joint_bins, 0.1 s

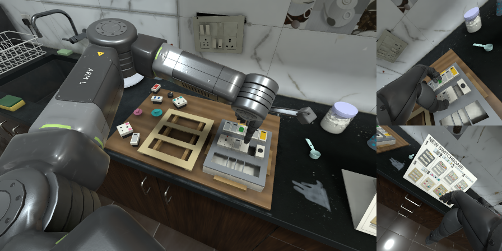R joints -32 69 68 120 90 -89 -1, 307 -465 225, 0 0 -100, 97 24 0, 96, tips 15 -12 123, 21 106 124, 4 106 125, -13 107 122, -28 104 102. L joints 104 39 -104 118 58 -83 97, 470 138 135, 0 1 -100, -97 -24 -1, 55, tips 15 -12 124, 23 -82 125, 6 -82 126, -10 -40 65, -21 -39 59. Torso joints 310. Base. Head 38 44. Camera 68 48 543, 54 44 -71, 61 -79 -2

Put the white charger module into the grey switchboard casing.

128 128 128 128 128 128 128 255 128 128 128 128 128 128 128 128 128 128 128 128 128 128 128 128 128 128 128 128 128 128 146 128 128 128 128 128 128 128 128 128 128 128 128 128 128 128 128 128 128 128 128 128
